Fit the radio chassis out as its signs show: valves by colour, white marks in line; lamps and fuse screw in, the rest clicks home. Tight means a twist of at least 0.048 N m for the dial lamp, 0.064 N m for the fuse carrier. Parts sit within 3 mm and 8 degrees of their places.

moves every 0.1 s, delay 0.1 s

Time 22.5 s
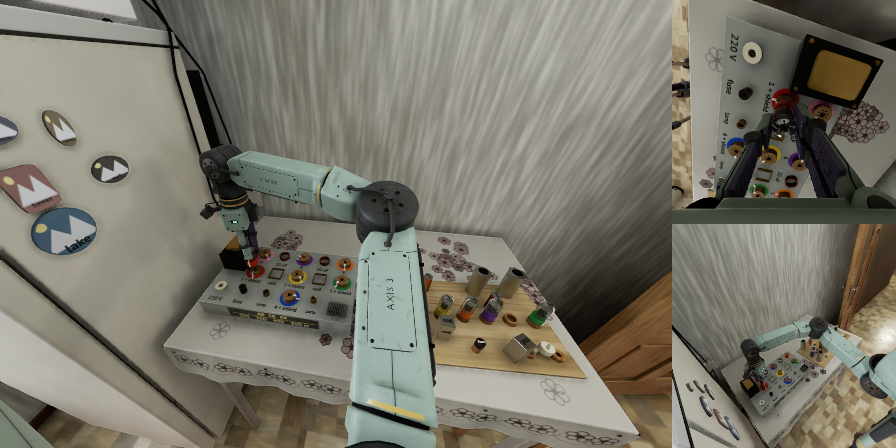C535 R440605368500600500489500599027e521553329 E524535

hold
hold
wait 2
R500503501
R500507502
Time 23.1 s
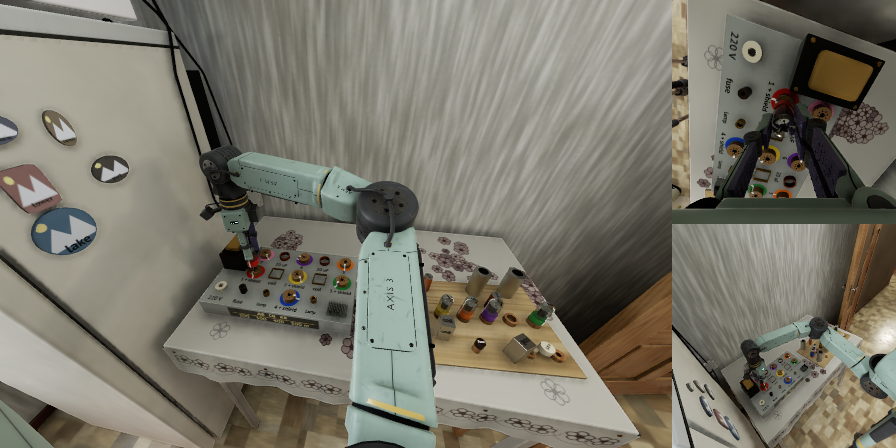C535 R440606369500600500488500599027e521553329 E524535

R500510501
R500510500500499500500
R500509500
R500509500
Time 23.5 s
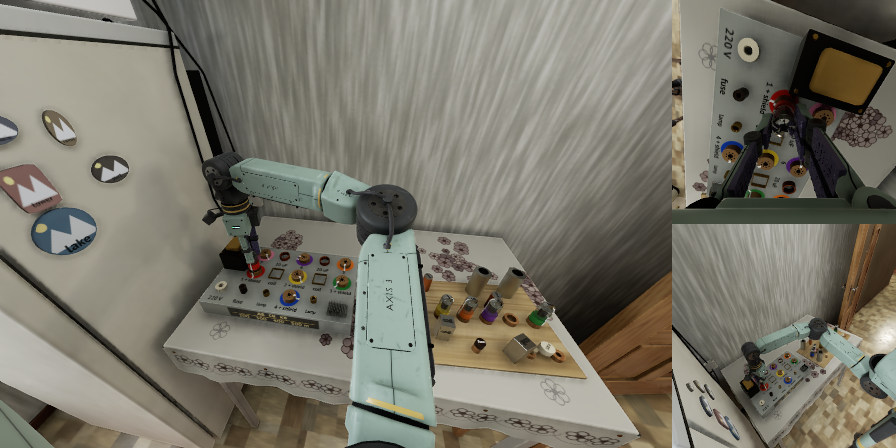C535 R440610369500600500488500599027e521555329 E524535

R500511500
R500514500
hold
R500514500499500500500
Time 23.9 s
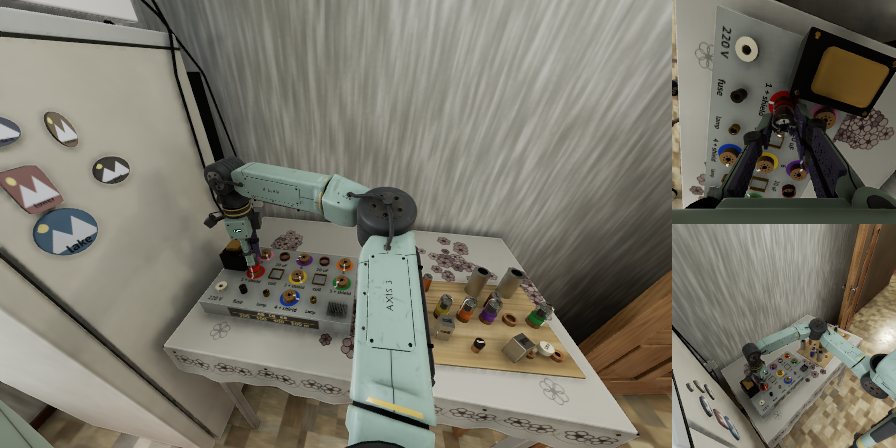C535 R440611370500600501488499599027e521556330 E524535

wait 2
R500507500
R500502500499500500510
R500501500499500500509
hold
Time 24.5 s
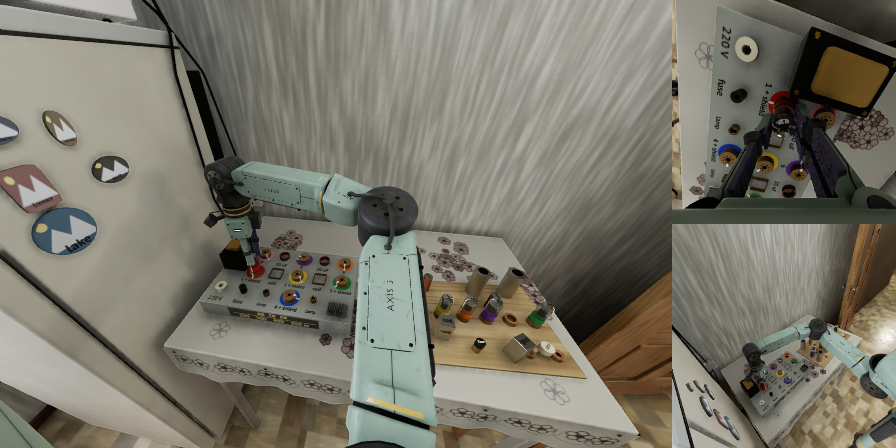C535 R440611369500600501488499599027e522556329 E524535

R499499500
R499498500
R500493500
R501486500
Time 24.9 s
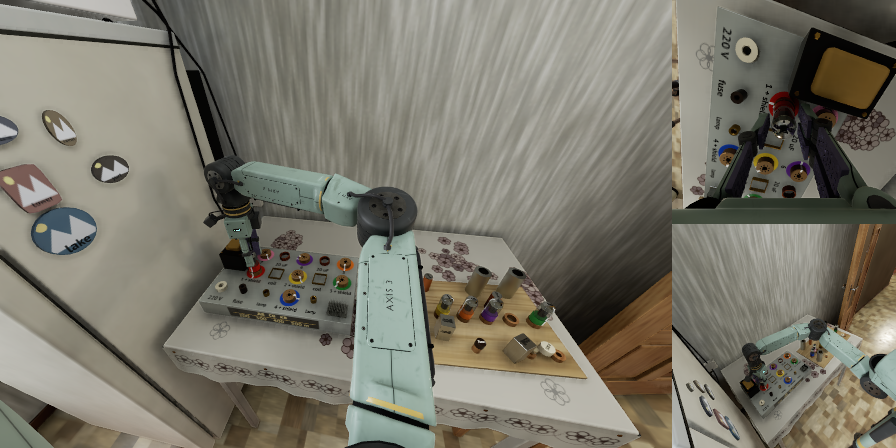C535 R440611369500600500488500599036e521556330 E524535

R502478500
R505473499500500500505
R518470496500499500500
R532472492500497500500
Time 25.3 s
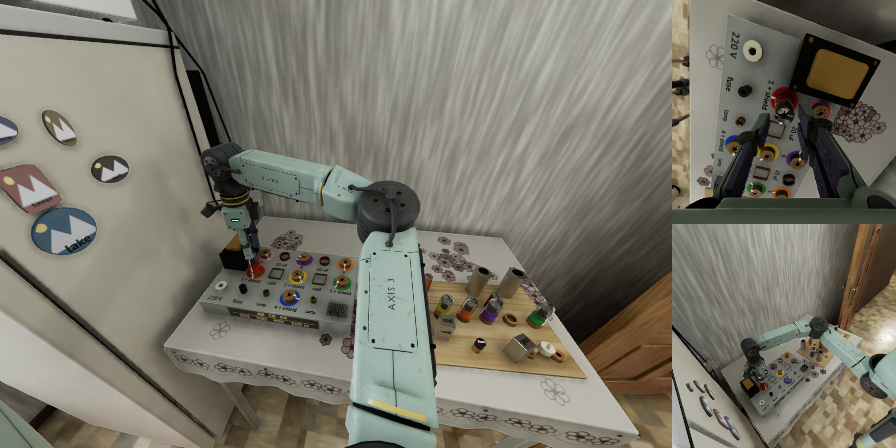C535 R441602369500600500488500599037e522552328 E524535

R544478490500496500500
R550483489500496499500
R553488488499497499500
R555491487499497500500
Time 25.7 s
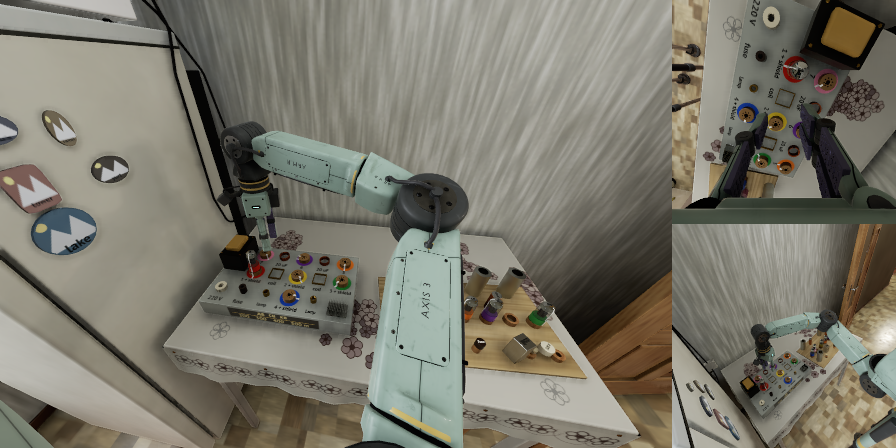C535 R458592365500600501483499599041e537547322 E524535

R554494487499496500500
R554495488499496499500
R555497488499497499500
R555498488500497500500
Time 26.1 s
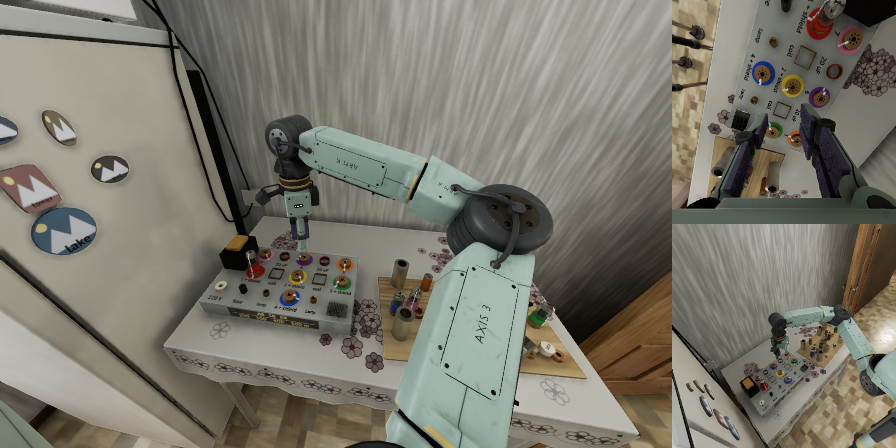C535 R479589360500600500478499598041e557547311 E524535

R556500487499496500500
R555501487499496499500
R553503488499497499500
R553503488500497500500
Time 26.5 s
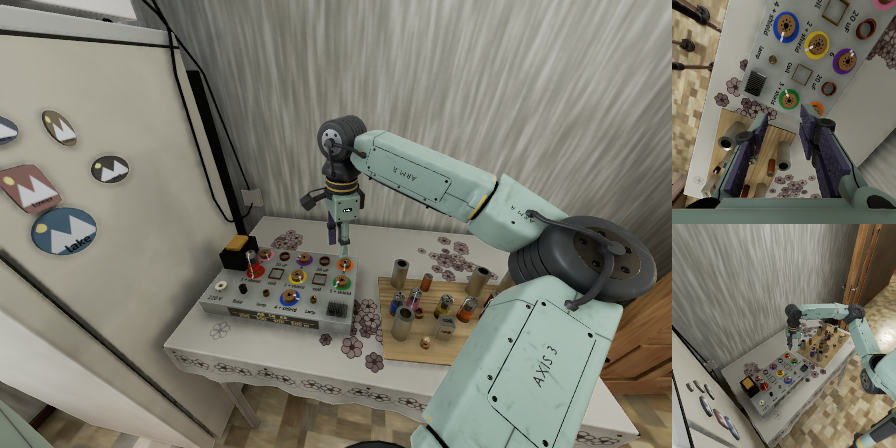C535 R506588353500600500472500596041e573551297 E524535

R555505488500497500500e526500458
R556506487499496499500e522497457
R554507487499496499500e519503461
R555510488500497500500e516500458
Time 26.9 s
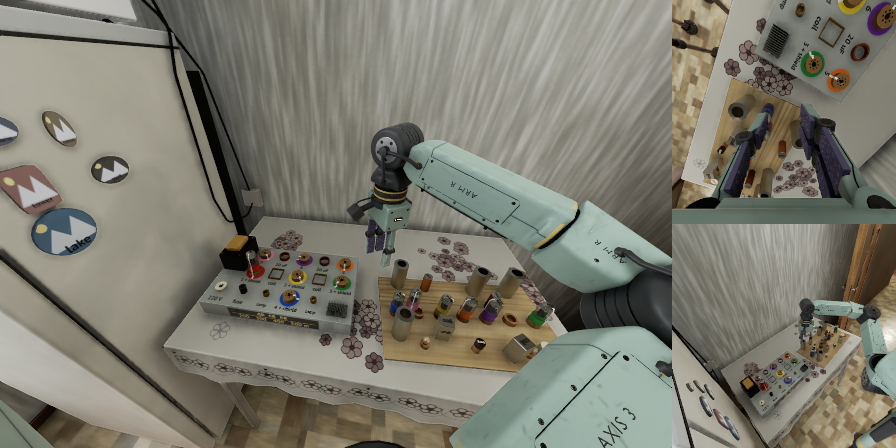C535 R530590348500600500468500595041e585553280 E524535

R553511488500497500500e513501461
R553513487500496499500e513510465
R550518489500496499500e509507469
R547522490500497500500e506502469
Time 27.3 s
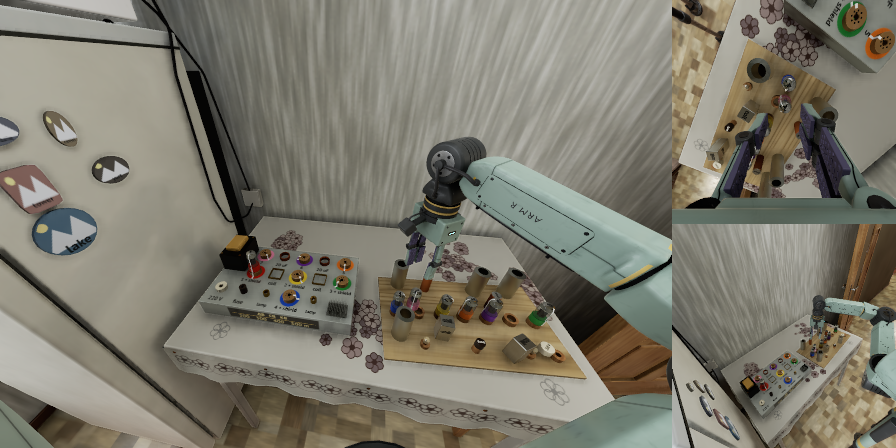C535 R553595342500600500462500593041e591556263 E524535

R539524491500497500500e505506476
R528525493500497499500e505512485
R516524496500496499500
R506520499500496500500
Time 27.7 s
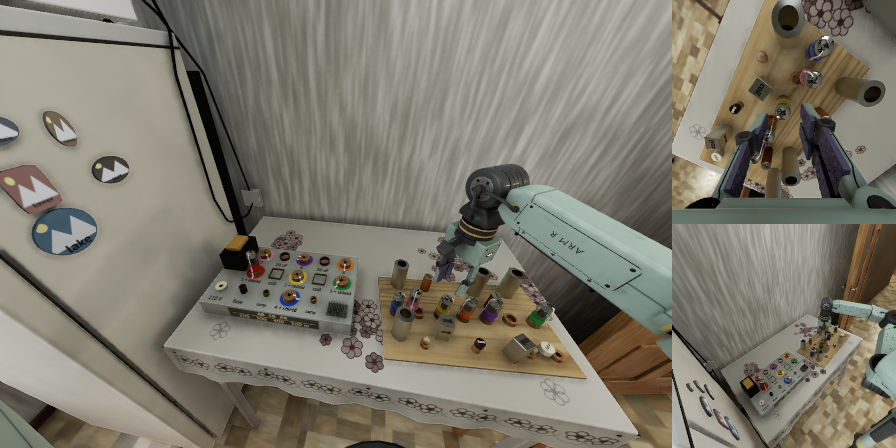C535 R570606338500600500458500591041e594559252 E524535

R502513500500497499500
R500507500500497499500
hold
hold
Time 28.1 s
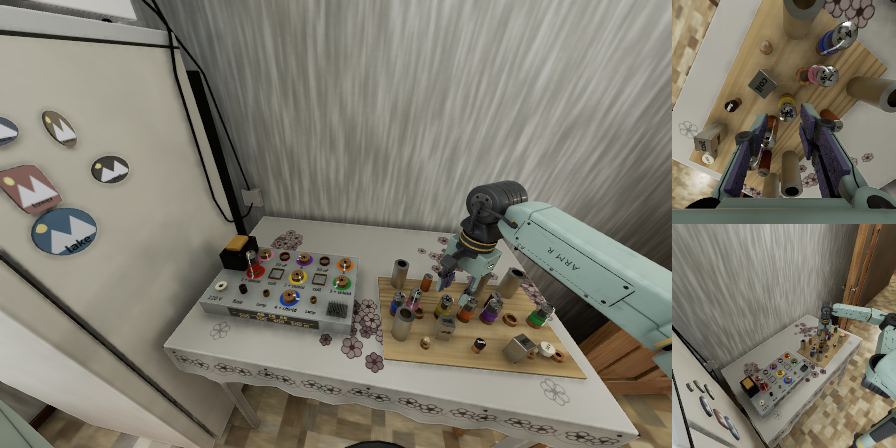C535 R572612337500600500453500588041e595563251 E524535

hold
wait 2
R500507503
R500514505
R500520504
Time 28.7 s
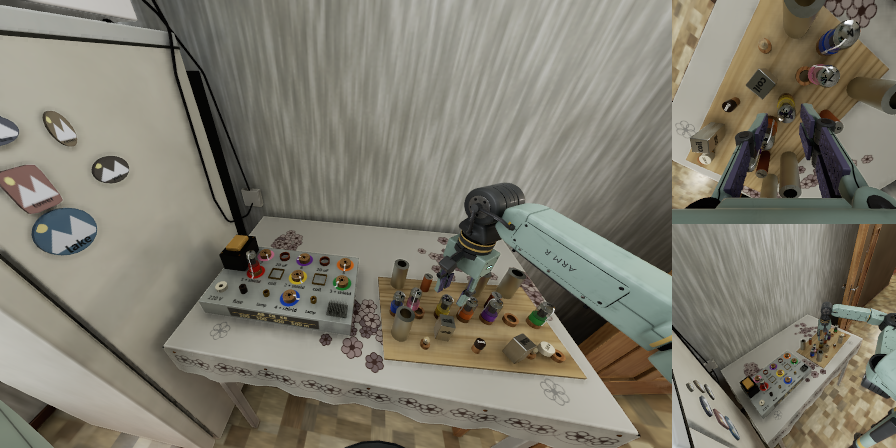C535 R572614338500600500453500588041e595563251 E524535

R500522502
R500518500
R500512500
hold
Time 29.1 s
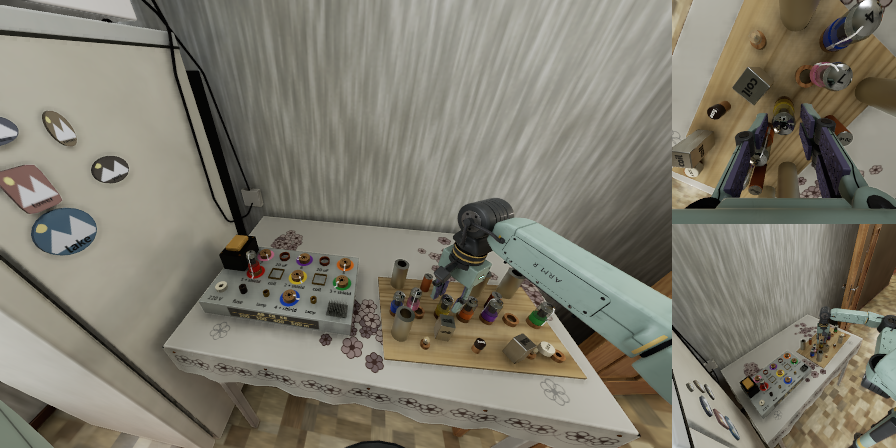C535 R572622339500600500453500588041e596567252 E524535

hold
R500500500500500500476
hold
hold
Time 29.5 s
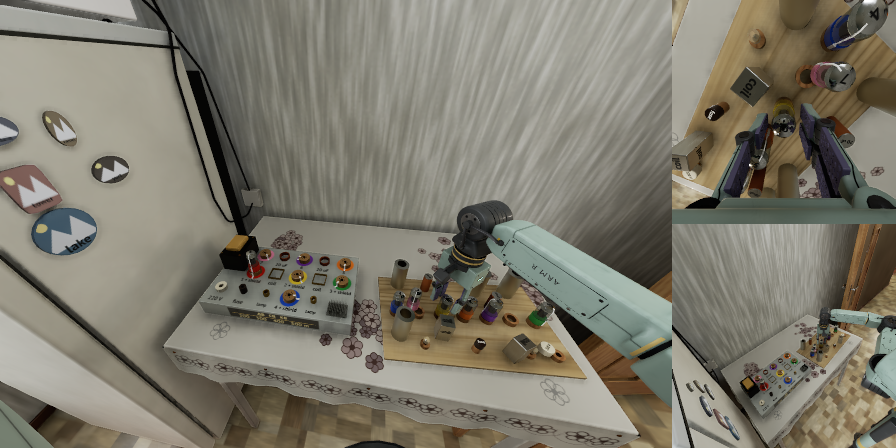C535 R572623339500600500453500588041e596568252 E524535

hold
hold
hold
hold
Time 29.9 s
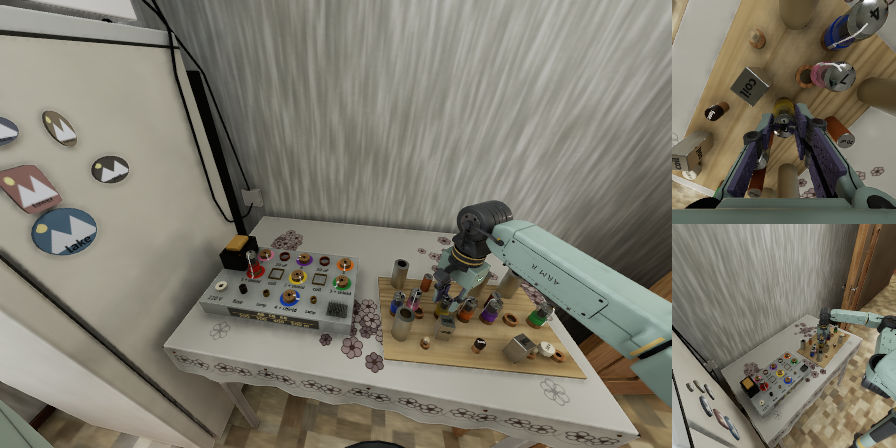C535 R572623339500600500453500588027e596568252 E524535

hold
hold
hold
R500494500
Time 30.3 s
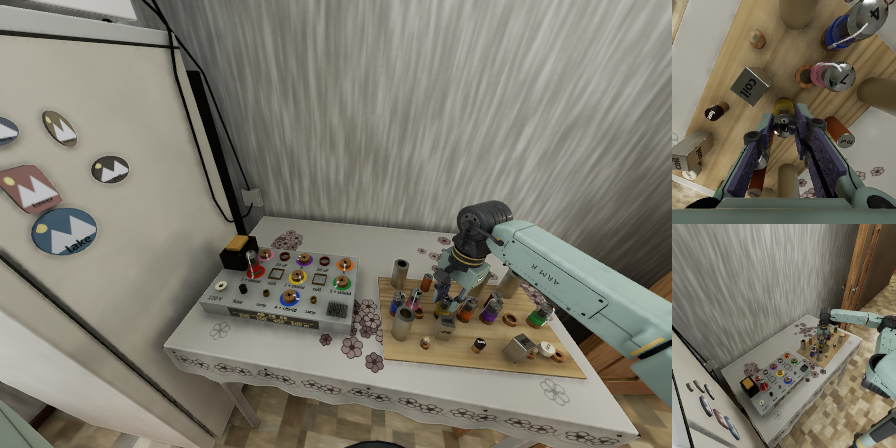C535 R572623339500600500453500588027e596568252 E524535

R500486500
R500477500
R499470500
R491463502500503500500
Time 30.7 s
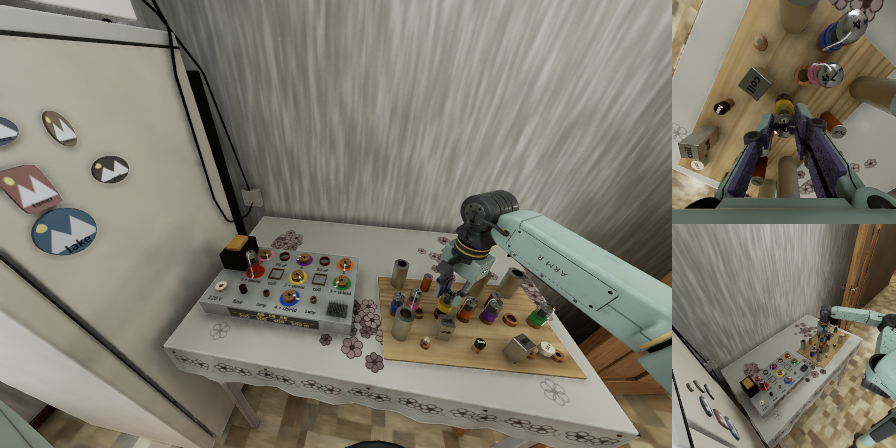C535 R572615339500600500453500588027e595565252 E524535

R482460505500505500500
R470462507500506500500
R460468510500506501500
R455476511499506500500
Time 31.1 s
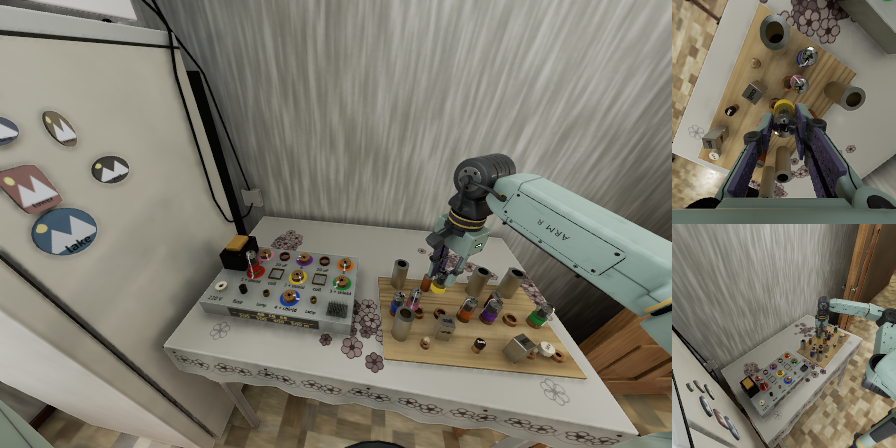C535 R562599341500600500459500591027e592556257 E524535

R452481512499507500500
R450485512500507500500
R448488512501506501500
R448491512501506501500
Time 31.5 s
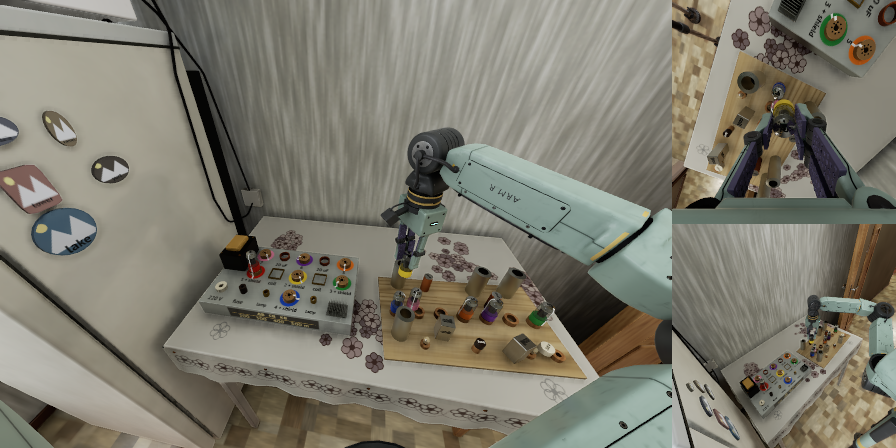C535 R541591347501600500469501595027e586547269 E524535

R448493513500506501500e483498537
R447496513500507500500e481501540
R448498513500507500500e477497537
R449500512500506500500e476504538
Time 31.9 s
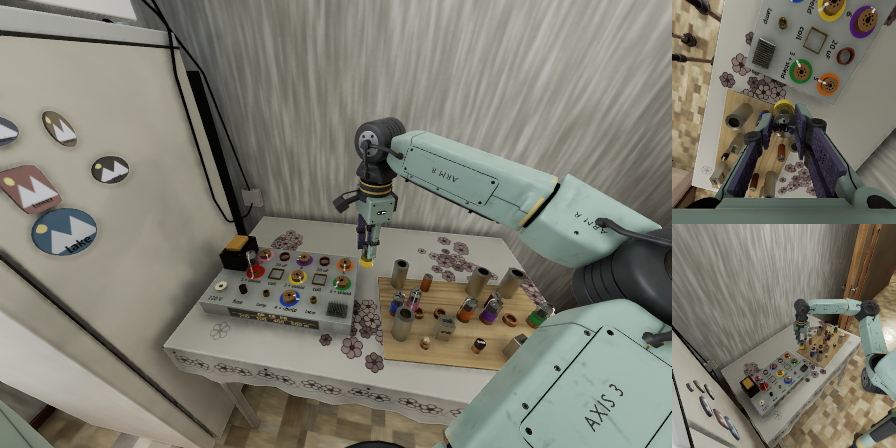C535 R518589352501600500478501598027e578544285 E524535

R447502512501506501500e473506539
R447505513501506501500
R448507513500506500500
R449512512500506500500e467505533
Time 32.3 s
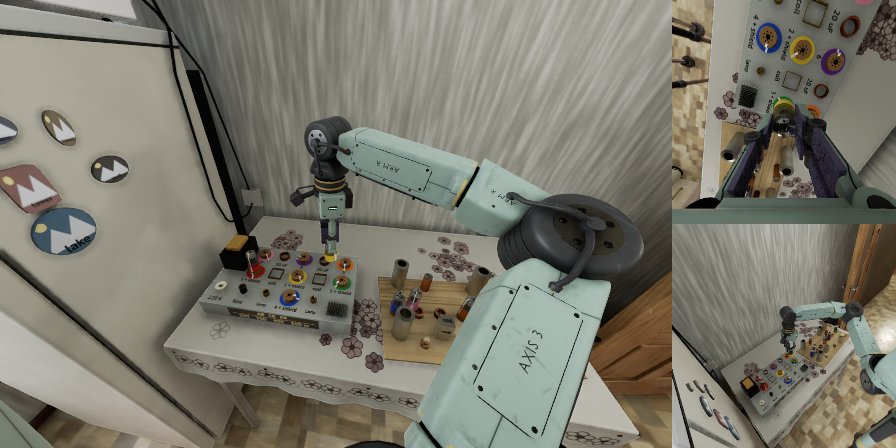C535 R495590358500600500487500599027e566544301 E524535

R451517512501507501500e469516534
R461521510501507501500e476516526
R471524507501506501500
R484523504501506500500
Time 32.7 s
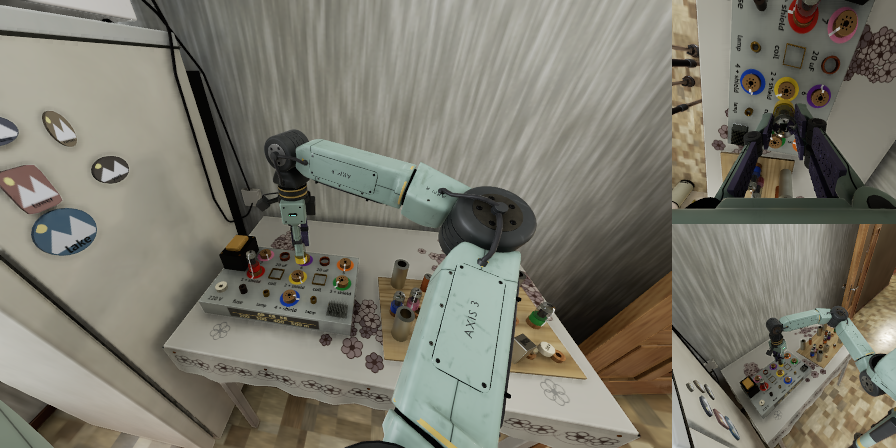C535 R476598363500600499497501600027e552549315 E524535

R493520502500506500500
R499513500500505501500
R500507500500504501500
hold
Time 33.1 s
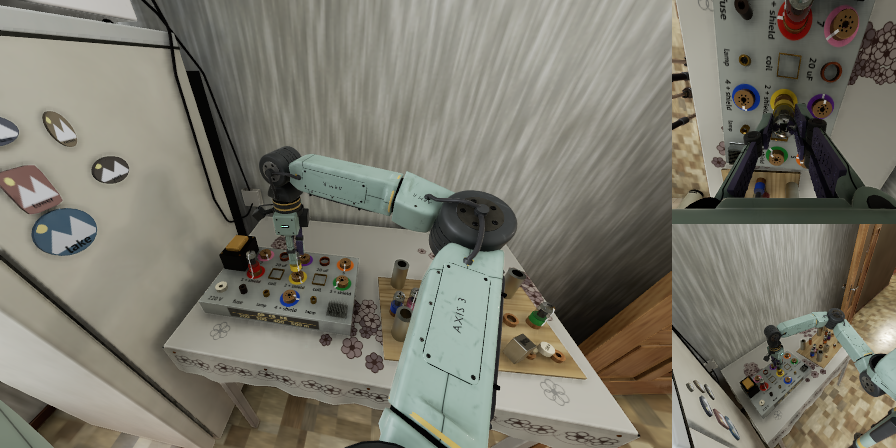C535 R473605363500600500505500600027e550552318 E524535

hold
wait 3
R501503500500502500500
R501507499500503500500
R501510499
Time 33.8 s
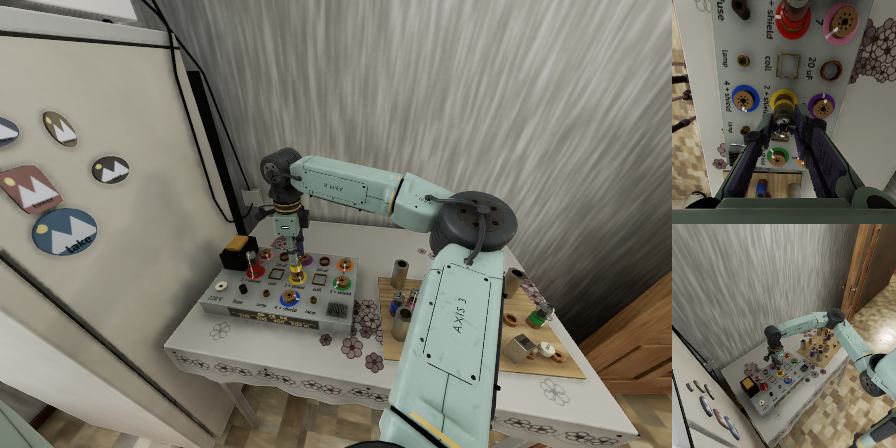C535 R473606364500600500508500600027e550552318 E524535

R500510500
R500509500
R500509500
R500511500
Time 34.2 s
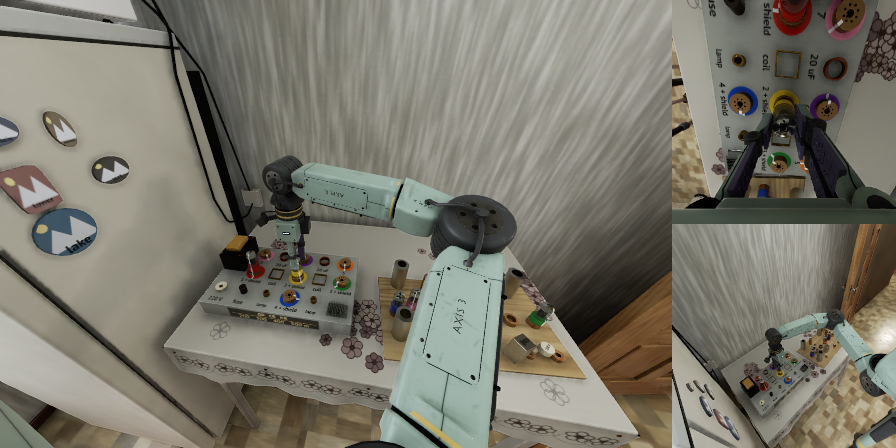C535 R473610363500600500509500600027e551554318 E524535

R500513500
R500514500
hold
hold
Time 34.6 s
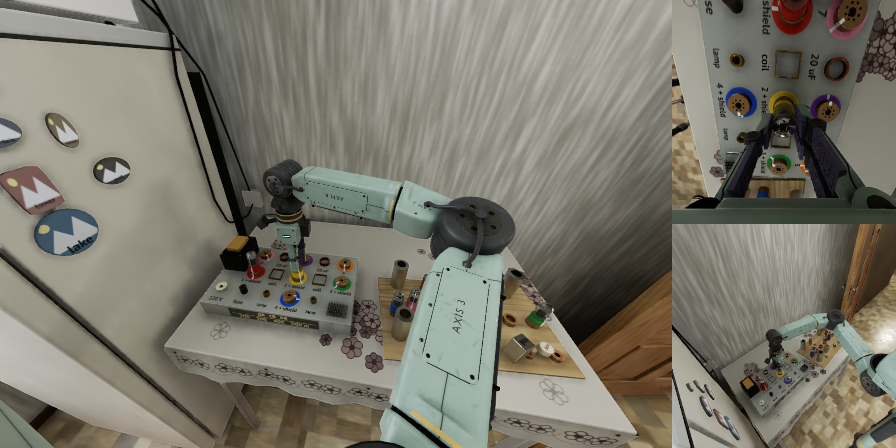C535 R473612364500600501509499600027e551555319 E524535

R500507500
R500501500499500499510
R500500500499500499509
R500499500500500500500
hold
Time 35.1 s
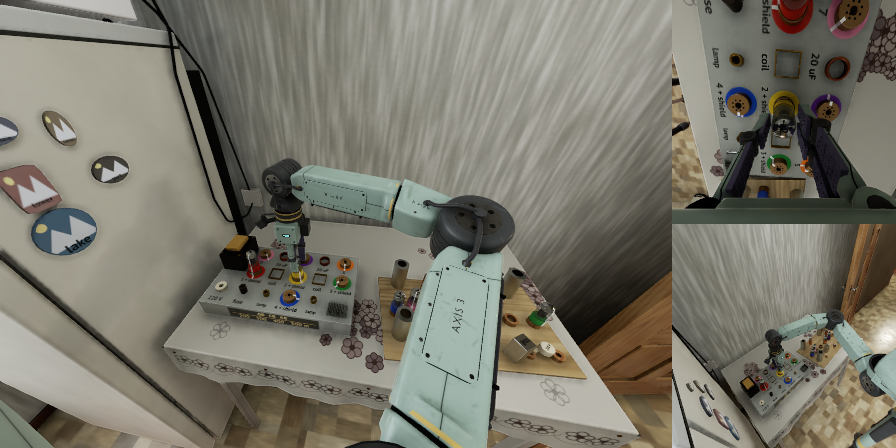C535 R473611363500600500509500600036e551554318 E524535

R500499500
R500494500
R500486500
R500478500
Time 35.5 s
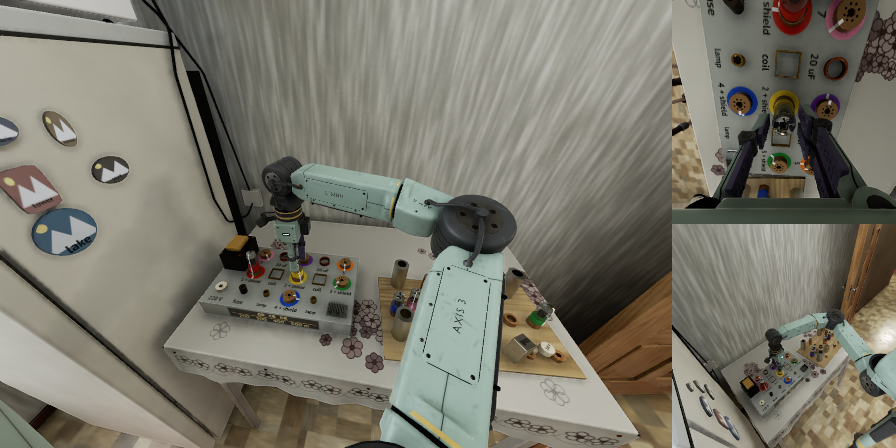C535 R473609363500600500509500600036e551554318 E524535

R502472500
R515473497500499500500
R531478494500498500505
R544487492500497500500
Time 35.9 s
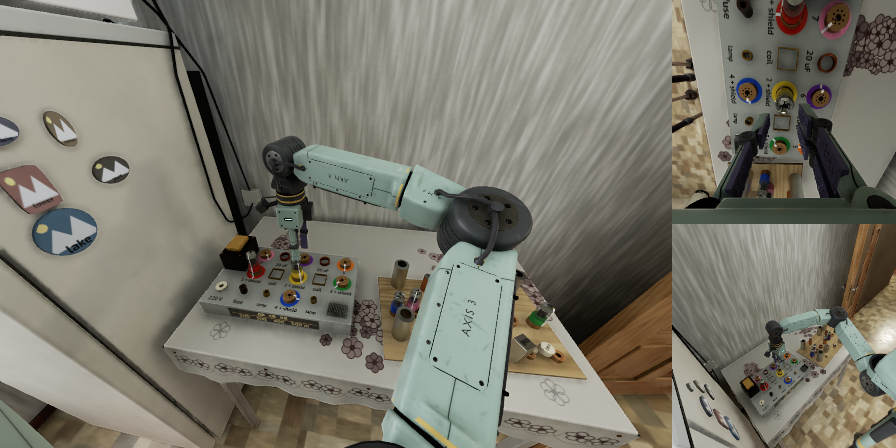C535 R477598362500600501508499600036e552549315 E524535

R551493490499496500500
R554497489499496500500
R554498489499497500500
R555499489500497499500
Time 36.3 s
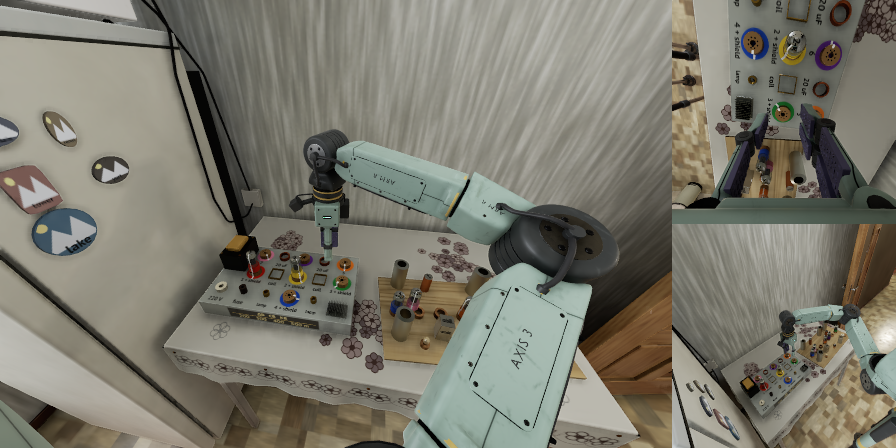C535 R499595358500600500503500600041e567550304 E524535

R554500489500497499500
R553501490499497500500
R554501490499497500500
R555501489500497499500
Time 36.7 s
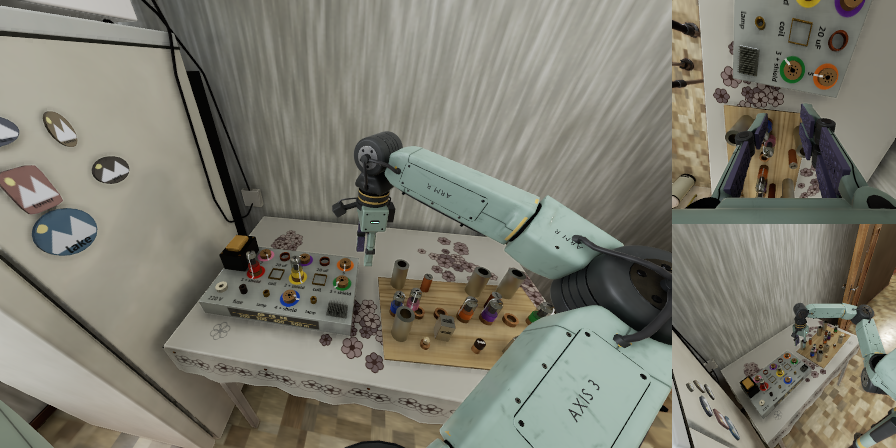C535 R523595353499600500498500600041e580553289 E524535

R553501489500497499500
R554502490500497500500e514497462
R554502490499497500500e510492463
R555502489500497499500e510501468
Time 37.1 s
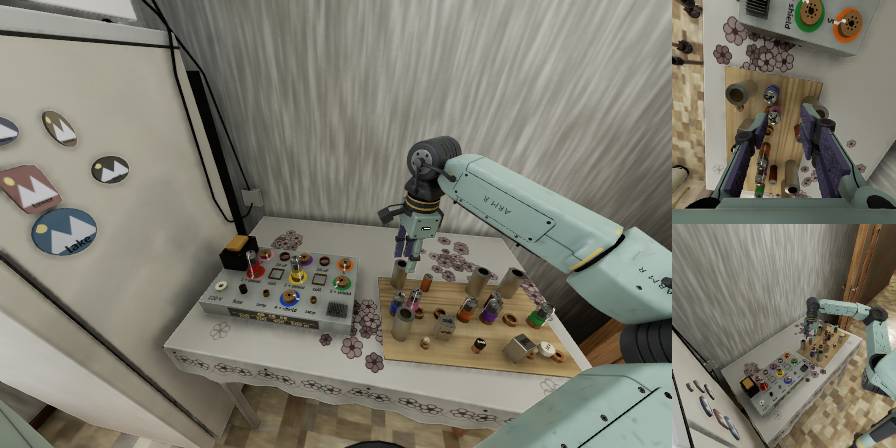C535 R547596348499600500494500600041e588556273 E524535

R553503490500497499500e509507473
R555504490500497499500e505496471
R553503489500497500500e503494474
R553503489500497500500
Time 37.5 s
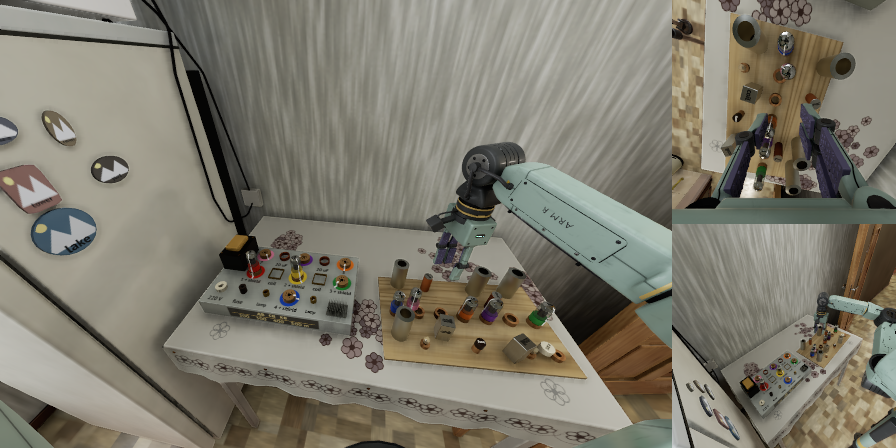C535 R571597343500600500489500599041e592556259 E524535

R553505490500497499500
R554506490500497499500
R554506489500497499500
R552507490500496499500
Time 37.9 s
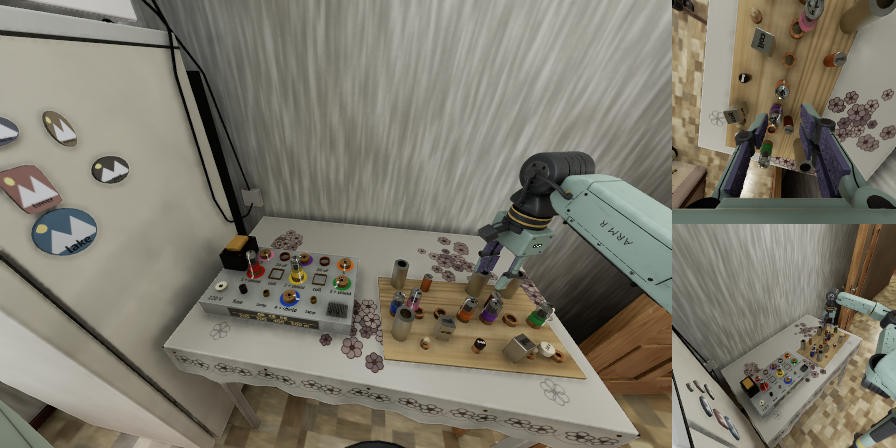C535 R594599338499600500484500599041e594558251 E524535

R554508490500497499500
R553510490500497499500
R552512490500497499500
R544513492500497499500
